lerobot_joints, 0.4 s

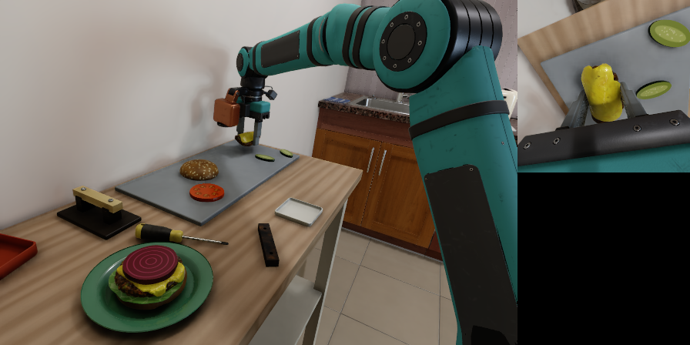R joints 45 28 74 0 77 -120, 680 -614 46, 0 0 -100, -96 26 0, 49. Camera 361 264 331, 27 -88 -39, -94 -33 9
{"j1.pos": 44.8, "j2.pos": 28.5, "j3.pos": 73.9, "j4.pos": 0.2, "j5.pos": 77.4, "j6.pos": -119.6, "grip.pos": 45}

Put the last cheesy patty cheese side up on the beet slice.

{"j1.pos": 44.8, "j2.pos": 28.2, "j3.pos": 72.4, "j4.pos": 0.2, "j5.pos": 79.2, "j6.pos": -119.6, "grip.pos": 44}
